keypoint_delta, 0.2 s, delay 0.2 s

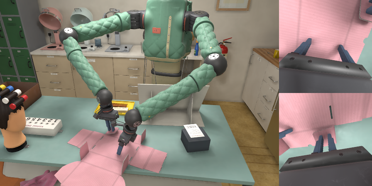R -170 725 967, 11 99 -5, -91 12 39, 16. L -90 741 832, -28 95 12, 40 0 92, 89. Base. Camera 1638, 0 45 89, 100 0 0

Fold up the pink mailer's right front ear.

R505511498491502503499500499 L500509501499500499500499498
